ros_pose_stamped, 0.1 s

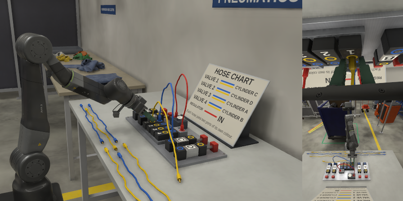R 587 57 71, 73 -1 -69, 0 100 -2, 24. Base. Camera 69 -1106 551, 39 87 -30, 92 -40 2
pose: {position: {x: 0.5872, y: 0.0568, z: 0.0707}, orientation: {x: -0.003, y: 0.918, z: -0.009, w: 0.395}}
gripper: {position: 0.0236}
base: {forward: 0.0000, left: 0.0000, turn_left: 0.000}

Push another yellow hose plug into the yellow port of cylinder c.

pose: {position: {x: 0.5821, y: 0.0559, z: 0.0742}, orientation: {x: -0.006, y: 0.920, z: -0.010, w: 0.391}}
base: {forward: 0.0001, left: 0.0000, turn_left: 0.000}
